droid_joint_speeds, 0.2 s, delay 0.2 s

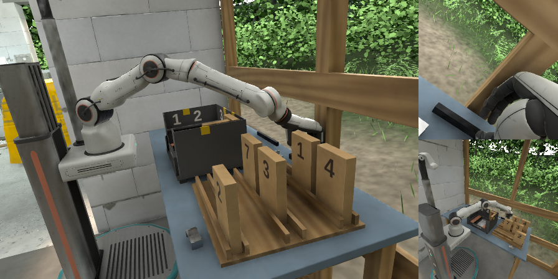R joints 32 60 56 37 38 -76, 833 -356 60, 15 0 -99, 99 1 15, 23, tips 22 44 176, 34 89 178, 9 88 178, -14 57 94, -30 56 85. Torso joints 470. Base. Camera 272 -1166 475, 21 92 -32, 96 -26 -11

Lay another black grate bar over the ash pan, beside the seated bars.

[0.00, 0.09, -0.03, 0.09, -0.05, -0.08, 0.89, 0.000, 0.016, 0.000, 0.000, -0.016, 0.000, 0.000, -0.022, -0.001, 0.000, 0.000, 0.000, 0.000, 0.000, 0.000, 0.000, 0.000, 0.000, 0.00]
